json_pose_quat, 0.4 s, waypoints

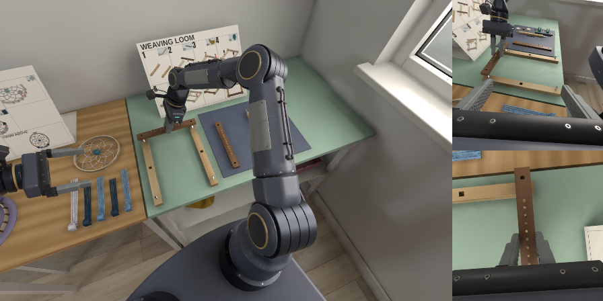R 610 -162 61, 10 41 -91, 97 -23 0, 25. L 504 122 185, -8 -91 -41, -100 9 0, 110. Base. Head -35 56. Camera 32 -40 703, 46 -32 -83, -57 -82 0
{"right": {"position": [0.610, -0.162, 0.061], "rotation": [0.135, -0.767, -0.604, -0.171], "gripper": 0.025}, "left": {"position": [0.504, 0.122, 0.185], "rotation": [0.402, 0.568, -0.618, 0.367], "gripper": 0.110}, "base": [0.000, 0.000, 0.000], "head": [-0.610, 0.976]}

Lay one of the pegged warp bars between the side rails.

{"right": {"position": [0.610, -0.161, 0.050], "rotation": [0.135, -0.768, -0.604, -0.169], "gripper": 0.000}, "left": {"position": [0.504, 0.122, 0.186], "rotation": [0.399, 0.569, -0.617, 0.369]}, "base": [0.000, 0.001, 0.000], "head": [-0.608, 0.976]}
